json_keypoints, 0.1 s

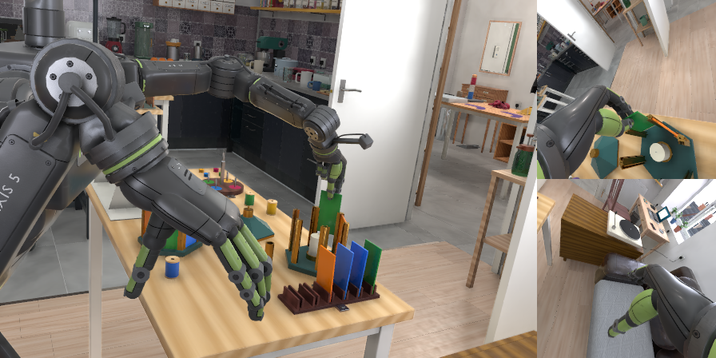R 332 -458 1103, 0 0 -100, 100 0 0, 96, tips 15 -12 123, 21 106 124, 4 106 125, -13 107 122, -28 104 102. L 608 302 971, 2 3 -100, -46 -89 -4, 0, tips 15 -41 124, 23 -55 125, 6 -55 125, -10 -43 56, -22 -42 51. Base. Camera 360 -902 1356, 7 96 -29, 99 -4 10
{"right": {"points": [331.9, -457.5, 1222.5, 273.5, -457.6, 1102.7, 389.5, -457.5, 1102.3], "thumb": [14.9, -12.0, 123.1], "index": [21.1, 105.6, 124.2], "middle": [3.9, 106.3, 125.3], "ring": [-12.5, 106.7, 121.6], "little": [-28.1, 104.4, 102.2]}, "left": {"points": [605.4, 298.3, 1091.1, 603.3, 293.3, 970.8, 612.4, 311.1, 971.6], "thumb": [14.6, -41.1, 124.1], "index": [23.1, -54.8, 125.1], "middle": [5.8, -55.4, 124.8], "ring": [-10.1, -43.1, 55.7], "little": [-22.1, -41.9, 51.0]}, "base": [0.0, 0.0, 0.000]}

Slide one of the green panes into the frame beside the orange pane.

{"right": {"points": [331.8, -457.6, 1222.4, 273.4, -457.7, 1102.5, 389.4, -457.6, 1102.2]}, "left": {"points": [605.0, 298.4, 1056.2, 603.0, 293.4, 935.9, 612.1, 311.2, 936.7], "thumb": [16.0, -57.2, 118.1], "index": [21.6, -46.6, 122.2], "middle": [5.8, -48.0, 121.4], "ring": [-10.4, -42.6, 55.7], "little": [-21.7, -41.9, 51.2]}, "base": [0.0, 0.2, 0.000]}
